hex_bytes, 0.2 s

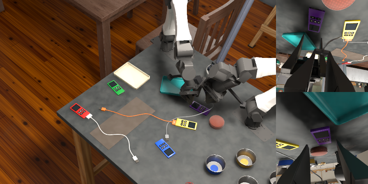R 272 1350 1138, 49 79 -36, 58 0 81, 56. L 327 1275 1069, -50 81 32, -55 -1 -83, 25. Camera 1392, 1 75 66, 100 -2 0

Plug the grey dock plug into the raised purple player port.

86B81288F7E77EA807419800800800800800800CD9
